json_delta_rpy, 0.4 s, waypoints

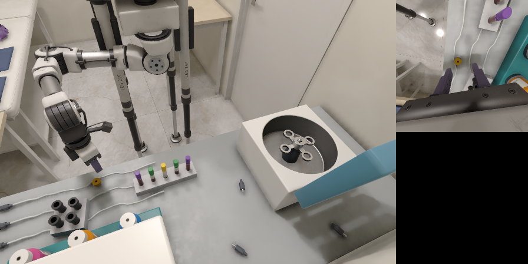R 548 -299 143, 0 0 -100, 91 42 0, 46. Base. Camera 1017 -130 775, -59 24 -77, 35 94 3

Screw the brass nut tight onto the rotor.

{"arm": {"position": {"x": -8.1, "y": -35.7, "z": -90.0}, "rotation": {"roll": -0.4, "pitch": -0.2, "yaw": 4.7}}, "base": {"forward": 0.0, "left": -0.2, "turn_left": 0.0}}
